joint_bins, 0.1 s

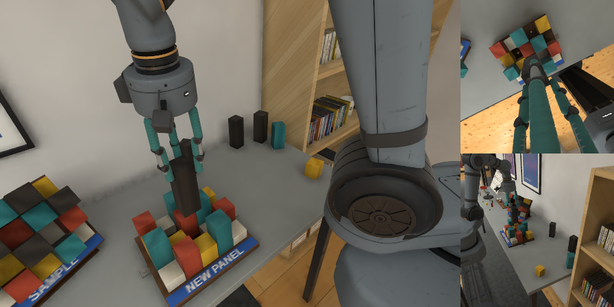R joints -55 29 9 105 -26 74 -6, 453 245 270, 9 -6 -99, 23 -97 8, 52. Torso joints 832. Base. Camera 89 398 557, 65 -49 -57, -63 -77 -5

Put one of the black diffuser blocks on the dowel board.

127 128 129 130 129 125 130 64 128 128 128 128
